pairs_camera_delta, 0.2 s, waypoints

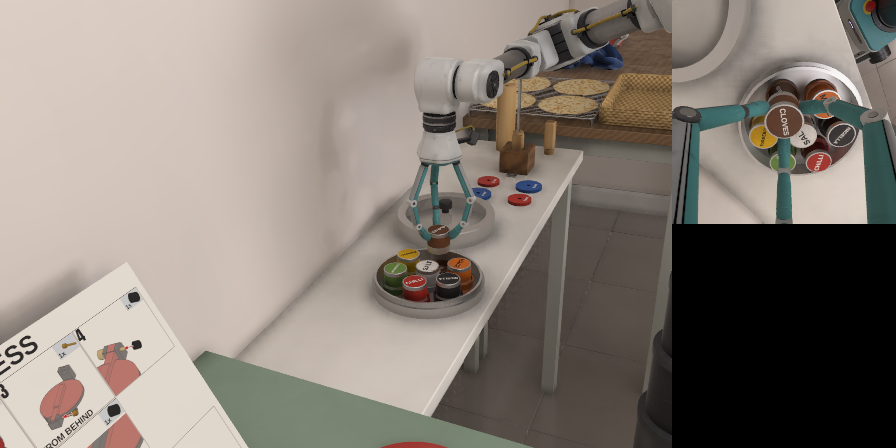R 198 14 1364, 5 92 39, 2 39 -92, 38, tips 0 -25 198, 21 13 199, -23 14 199. Camera 724, -8 -89 -44

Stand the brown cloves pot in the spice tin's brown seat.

position x=+3 y=+23 z=+12 rotation rx=-0.4 ry=-0.2 rz=+0.4 grip=-15 thumb thumb_x=+0 thumb_y=+11 thumb_z=-3 index index_x=-17 index_y=-8 index_z=-5 middle middle_x=+16 middle_y=-9 middle_z=-5
